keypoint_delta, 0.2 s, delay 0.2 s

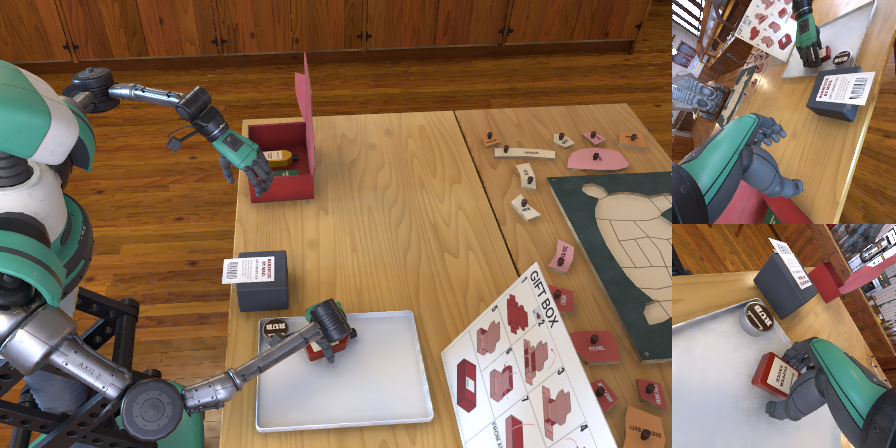R -30 1070 826, 16 99 4, -31 1 95, 64, tips 15 7 125, 21 86 126, 4 86 125, -12 87 121, -27 89 109. L -217 914 1166, 8 99 15, -86 -1 51, 70, tips 15 -4 125, 21 -89 125, 4 -89 126, -12 -90 121, -27 -92 108. Base. Camera 1892, 0 66 75, 100 1 0

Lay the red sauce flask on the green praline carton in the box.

R499503499502500497499500505t500500500i500500500m500500500r500500500l500500500 L500500500t500500500i500500500m500500500r500500500l500500500 B500500500
